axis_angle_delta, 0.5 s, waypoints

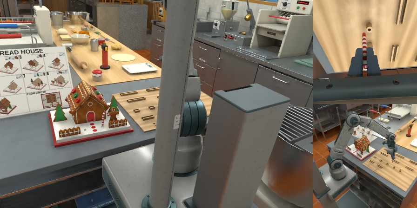R 494 -308 155, 1 -26 -97, 100 1 1, 7. Base. Camera -429 406 603, 75 -47 -46, -50 -86 8

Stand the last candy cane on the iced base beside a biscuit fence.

position: -3.2 19.8 3.2; rotation: -0.12 0.30 -0.95 1.3; gripper: 0.0
base: 0.0 0.0 0.0
